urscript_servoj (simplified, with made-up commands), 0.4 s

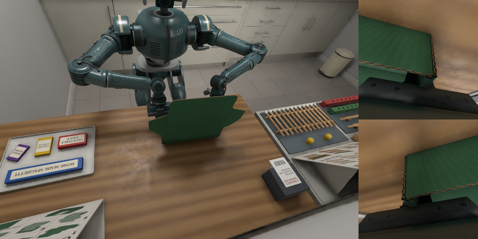R joints 88 35 -100 115 -120 79 -91, 465 -103 23, 42 -1 -91, 7 100 2, 14. L joints 89 48 -100 114 64 -71 70, 483 174 21, 39 -3 -92, 5 100 -1, 14. Torso joints 244. Base. Camera 957 -220 712, -59 25 -77, 27 96 10
right: servoj([1.5423, 0.6092, -1.7376, 2.0103, -2.1017, 1.3725, -1.5835])
right: rq_move(224)
left: servoj([1.5565, 0.8313, -1.7497, 1.9951, 1.1123, -1.2362, 1.2142])
left: rq_move(224)
set_torso([0.244])
set_base([0.000, 0.000, 0.0000])

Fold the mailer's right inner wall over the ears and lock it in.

right: servoj([1.5088, 0.6043, -1.7698, 1.9955, -2.1645, 1.3417, -1.5674])
right: rq_move(197)
left: servoj([1.5204, 0.8193, -1.7789, 1.9890, 1.0339, -1.2102, 1.2551])
set_torso([0.241])
set_base([0.000, 0.000, -0.0002])
